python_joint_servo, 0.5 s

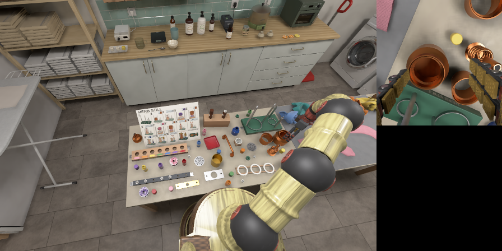R joints 46 55 21 58 0 47 -83, 548 -527 955, -1 1 -100, -61 79 2, 97. Torso joints 417. Base. Camera 49 181 1895, 53 -2 -85, -3 -100 0
arm.servo_j([0.794, 0.956, 0.359, 1.021, -0.003, 0.816, -1.448])
arm.gripper.move(0.097)
torso.move(0.417)
base.move(0.000, 0.000, 0.000)

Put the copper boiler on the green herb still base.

arm.servo_j([0.772, 1.093, 0.312, 0.890, 0.000, 0.845, -1.508])
